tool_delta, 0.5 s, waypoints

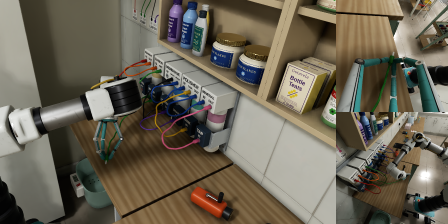R -192 740 786, 4 77 -64, -99 10 6, 8, tips 0 -15 197, 7 5 197, 1 6 193. Base. Camera 780, 4 54 84, 100 -8 0

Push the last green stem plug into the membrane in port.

R487465404530495464507t500521493i478486489m515484492 B500500500
